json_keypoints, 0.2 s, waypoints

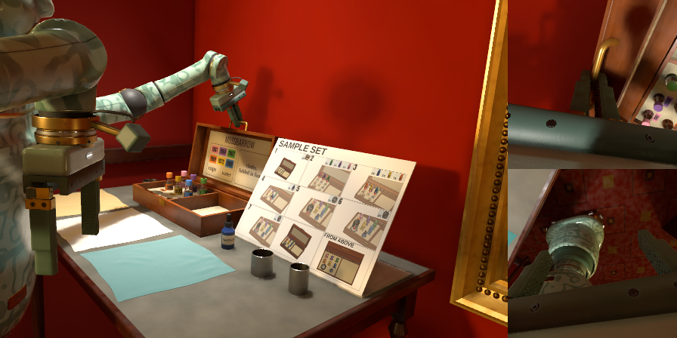R 351 -213 1009, 0 0 -100, 0 -100 0, 110. L 524 712 1085, 39 31 -87, -67 -55 -50, 8. Base. Camera 556 -681 1200, 2 98 -19, 100 -1 5
{"right": {"points": [351.6, -213.1, 1128.9, 351.5, -148.1, 1008.9, 351.5, -278.1, 1008.8]}, "left": {"points": [477.3, 675.3, 1189.1, 514.9, 704.7, 1078.1, 533.5, 720.0, 1092.0]}, "base": [0.0, 0.0, 0.000]}

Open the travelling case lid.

{"right": {"points": [351.9, -213.4, 1128.7, 351.7, -148.3, 1008.7, 351.8, -278.3, 1008.6]}, "left": {"points": [481.4, 676.9, 1187.3, 519.8, 707.5, 1077.1, 536.6, 721.7, 1089.7]}}
